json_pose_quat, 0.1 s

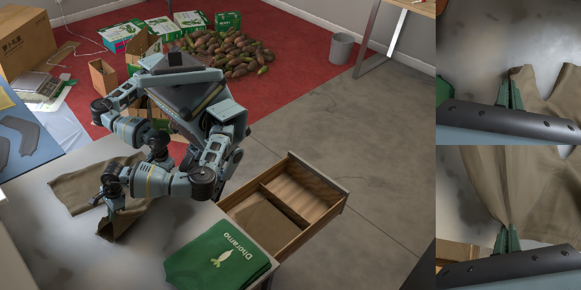R 313 139 296, 6 4 -100, 41 -91 -1, 3. L 597 221 352, 21 -2 -98, -6 -100 0, 4. Base. Camera 913 1149 1558, -50 -54 -68, -75 66 2
{"right": {"position": [0.313, 0.139, 0.296], "rotation": [0.011, -0.978, -0.207, -0.035], "gripper": 0.003}, "left": {"position": [0.597, 0.221, 0.352], "rotation": [0.005, 0.994, -0.030, 0.104], "gripper": 0.004}, "base": [0.000, 0.000, 0.000]}

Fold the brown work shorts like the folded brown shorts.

{"right": {"position": [0.312, 0.124, 0.312], "rotation": [0.007, -0.981, -0.190, -0.032], "gripper": 0.001}, "left": {"position": [0.600, 0.198, 0.375], "rotation": [0.003, 0.993, -0.031, 0.110], "gripper": 0.000}}
